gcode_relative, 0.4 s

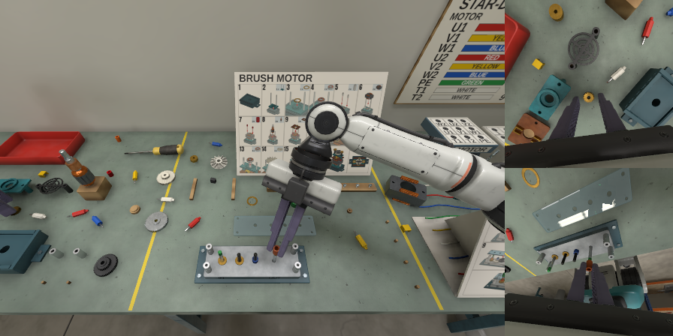R 324 -51 98, -45 26 -85, -50 -86 0, 12. L 461 657 34, 0 0 -100, -71 -71 0, 40. Base. Head 0 48. Camera 149 0 530, 67 0 -74, 0 -100 0

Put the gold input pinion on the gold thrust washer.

T1 G91 G1 X-0.2 Y-0.1 Z-34.7 A0.0 B0.0 C0.0 S0.5
T2 G91 G1 X-0.5 Y-0.2 Z-16.3
